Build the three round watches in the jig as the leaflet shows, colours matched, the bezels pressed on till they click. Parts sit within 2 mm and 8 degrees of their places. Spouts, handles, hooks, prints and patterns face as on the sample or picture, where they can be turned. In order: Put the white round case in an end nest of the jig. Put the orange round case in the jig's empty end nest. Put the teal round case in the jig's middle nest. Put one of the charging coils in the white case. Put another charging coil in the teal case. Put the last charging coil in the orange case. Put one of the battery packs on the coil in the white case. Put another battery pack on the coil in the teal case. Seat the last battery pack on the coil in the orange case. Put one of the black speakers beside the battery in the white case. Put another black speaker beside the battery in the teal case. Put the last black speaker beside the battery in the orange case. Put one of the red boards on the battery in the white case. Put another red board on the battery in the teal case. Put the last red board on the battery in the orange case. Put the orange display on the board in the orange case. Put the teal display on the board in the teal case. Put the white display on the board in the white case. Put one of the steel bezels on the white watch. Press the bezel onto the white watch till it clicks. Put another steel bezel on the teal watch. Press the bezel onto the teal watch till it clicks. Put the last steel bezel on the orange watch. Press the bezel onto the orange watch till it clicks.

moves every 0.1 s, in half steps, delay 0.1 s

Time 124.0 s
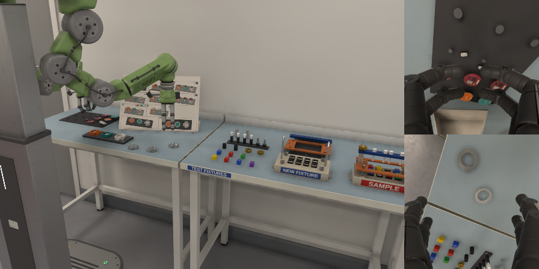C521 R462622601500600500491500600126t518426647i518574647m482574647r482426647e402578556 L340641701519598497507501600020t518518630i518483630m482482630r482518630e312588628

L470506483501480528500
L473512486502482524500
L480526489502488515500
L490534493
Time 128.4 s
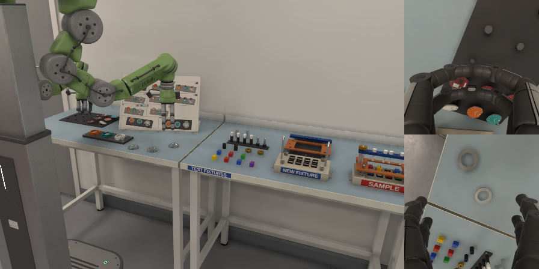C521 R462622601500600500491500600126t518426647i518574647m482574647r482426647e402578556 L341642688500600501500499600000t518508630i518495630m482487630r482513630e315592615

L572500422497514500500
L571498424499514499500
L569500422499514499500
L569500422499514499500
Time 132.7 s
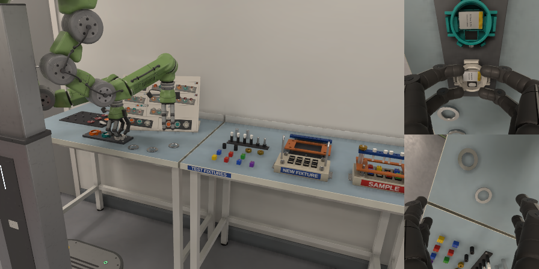C521 R462622601500600500491500600126t518426647i518574647m482574647r482426647e402578556 L400649627503600497542501591022t518519631i518481631m482481631r482519631e327595598

Lr500501500
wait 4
L494474503t500499500i500501500m500502499r500498499
L485454511t500496499i500504498m500505498r500495498
L462458533503498503500t500499499i500501499m500502499r500498499
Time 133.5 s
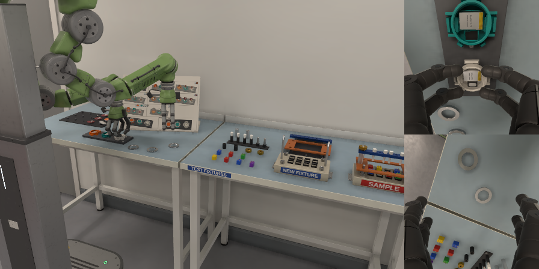C521 R462622601500600500491500600126t518426647i518574647m482574647r482426647e402578556 L399647628503600497542501591023t518520630i518481630m482481631r482519631e327595598

L437478553505494507500t500500501i500500501m500499501r500500501
L423490565503492508500t500501501i500499501m500498501r500502501
L421496568503494508500
L419500570503494508500
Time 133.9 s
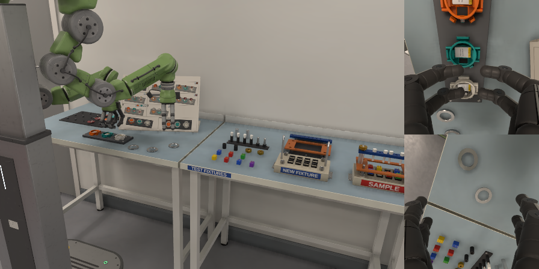C521 R462622601500600500491500600126t518426647i518574647m482574647r482426647e402578556 L386641639500600499538501592021t518518631i518482630m482482630r482518631e322594599

L422500570505494510500
L426500574505494510500
L431500578505494510500
L435500582503494508500
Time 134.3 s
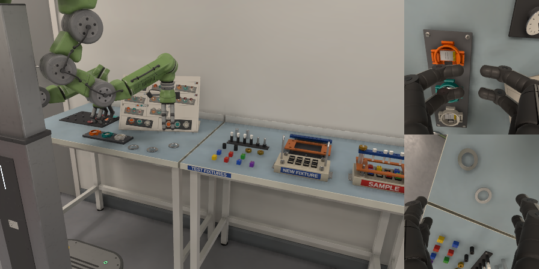C521 R462622601500600500491500600126t518426647i518574647m482574647r482426647e402578556 L370641654494600501534501594020t518518631i518482630m482482630r482518631e319593602

L440500586505494507500
L445498588505494507500
L450498590503494508500
L453498592503494508500
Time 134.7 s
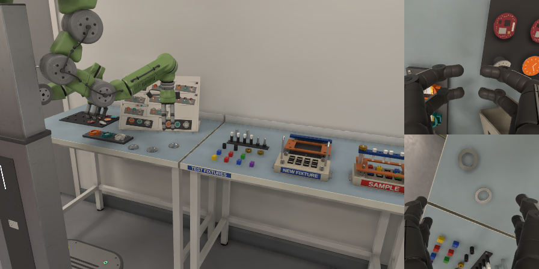C521 R462622601500600500491500600126t518426647i518574647m482574647r482426647e402578556 L359642670489599503530501595020t518518631i518482630m482482630r482518631e319592608

L454498594505494507500
L453500592505496507500
L453500592505496507500
L455502589505494507500
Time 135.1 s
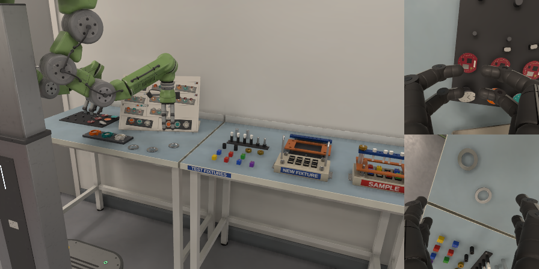C521 R462622601500600500491500600126t518426647i518574647m482574647r482426647e402578556 L349642689484599503526501596020t518518631i518482630m482482630r482518631e322588620

L458508584506494505500
L474524555
L490534523
L497524503
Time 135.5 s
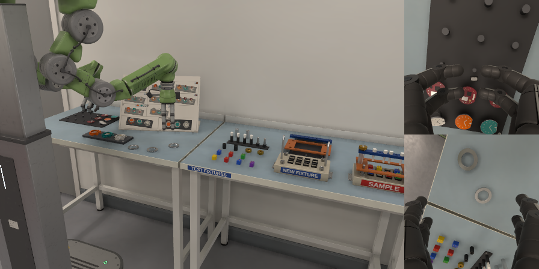C521 R462622601500600500491500600126t518426647i518574647m482574647r482426647e402578556 L341644706480598504523500597020t518518631i518482630m482482630r482518631e322583632

L500508497
hold
L500498497500500500500
hold
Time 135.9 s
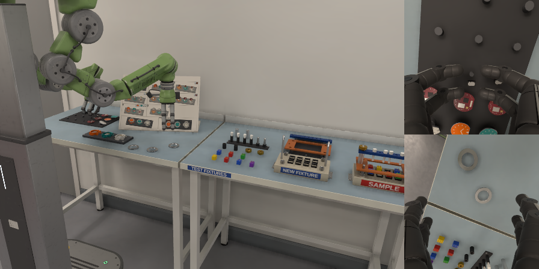C521 R462622601500600500491500600126t518426647i518574647m482574647r482426647e402578555 L340648706480598505523500597020t518518631i518482630m482482630r482518631e322584632

hold
L500514500
L501526499
L501530496
